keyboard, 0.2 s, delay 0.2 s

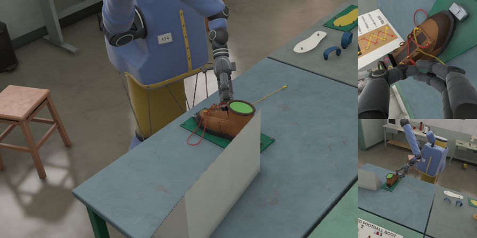R 91 1014 1458, 5 69 -72, 7 72 69, 0, tips 0 -8 158, 15 5 160, -15 6 160. Base. Camera 1911, -5 59 80, 100 9 0

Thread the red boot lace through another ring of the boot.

> d16 f5 w11 l1
